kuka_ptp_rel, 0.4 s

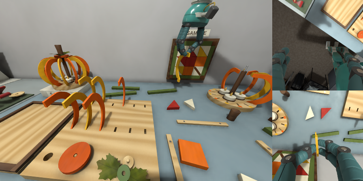R joints 98 89 -86 96 104 -80 -43, 473 -402 196, 7 2 -100, 35 94 4, 0, tips 0 -10 144, 12 7 146, -12 7 146. L joints 107 110 -71 124 -61 101 -49, 299 370 317, 1 0 -100, 0 -100 0, 126, tips 0 75 145, 12 -74 147, -12 -74 147. Torso joints 476. Base. Head -25 29. Camera 190 -39 236, 79 -37 -48, -43 -90 0

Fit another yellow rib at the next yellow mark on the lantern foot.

R: PTP_REL {A1 -6.21, A2 10.85, A3 1.14, A4 -5.28, A5 2.66, A6 0.83, A7 -19.88}
R: GRIP(0.3)
L: PTP_REL {A1 0.05, A2 0.02, A3 0.05, A4 0.01, A5 0.03, A6 0.04, A7 0.02}
